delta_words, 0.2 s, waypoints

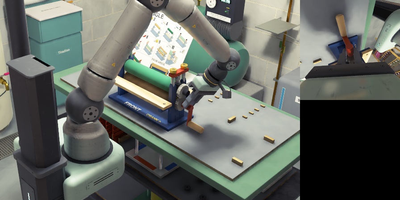R 154 796 1369, -53 84 10, -68 -35 -65, 21. Base. Camera 904, 1 50 87, 100 -2 0

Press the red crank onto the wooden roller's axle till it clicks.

R left 3 away 4 tipnear 2 close 20 B500500500
